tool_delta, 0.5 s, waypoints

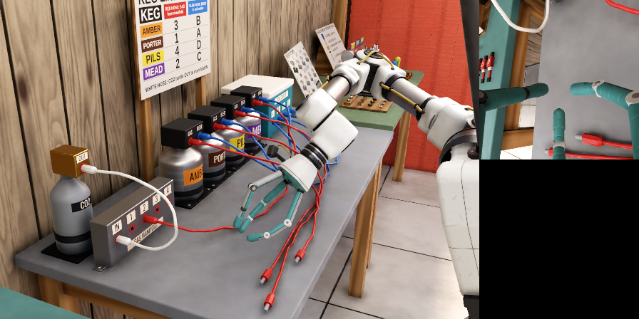R 12 539 934, -69 63 -35, 56 78 29, 31, tips 0 -22 199, 19 11 199, -19 11 200. Base. Camera 643, 0 37 93, 100 0 0

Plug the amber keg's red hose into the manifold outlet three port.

R400566485483456458499t500500500i500500500m500500500 B500500500
